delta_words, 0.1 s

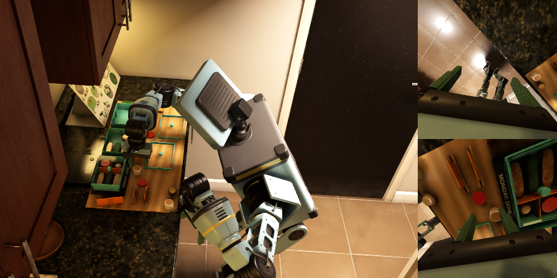R -214 1356 1300, 0 100 0, -99 0 14, 51. L 17 1236 906, -1 100 0, -50 0 86, 110. Base. Camera 1446, 4 67 74, 100 -6 0

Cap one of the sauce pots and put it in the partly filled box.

R right 13 down 13 near 30 ccw 6 L down 2 tipaway 0 B500500500
